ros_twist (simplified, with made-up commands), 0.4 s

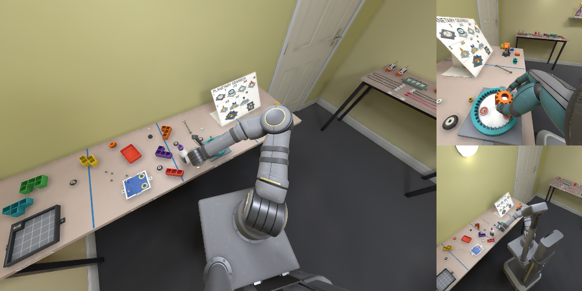R 446 59 85, 65 4 -76, 6 -100 0, 17, tips 13 18 104, 13 59 105, 6 38 53. Base. Camera 9 142 716, 55 -13 -82, -23 -97 0

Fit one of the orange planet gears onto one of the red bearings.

twist: {linear: {x: -0.012, y: -0.001, z: -0.030}, angular: {x: 0.00, y: 0.00, z: -0.01}}
gripper: {position: 0.002}
thumb: {thumb_x: 0.000, thumb_y: 0.000, thumb_z: 0.000}
index: {index_x: 0.000, index_y: 0.000, index_z: 0.000}
middle: {middle_x: 0.000, middle_y: 0.000, middle_z: 0.000}
cmd_vel: {linear: {x: 0.000, y: 0.000}, angular: {z: 0.000}}
